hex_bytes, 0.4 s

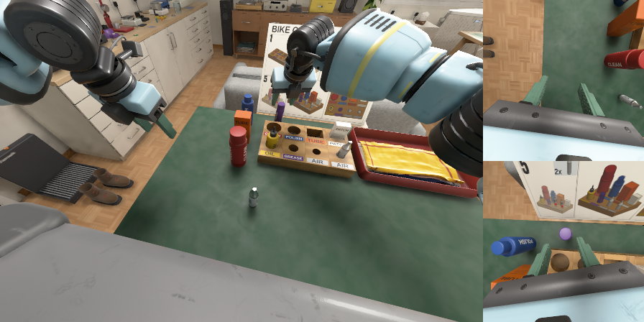R 139 303 491, -2 91 41, 100 0 5, 50. L -196 255 295, 9 97 24, 94 0 -35, 60. Base. Head 12 52. Camera 414, 0 79 61, 100 0 0

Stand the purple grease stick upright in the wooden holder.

89F83F8BB8008008008B9800800800800800800757800800800800800
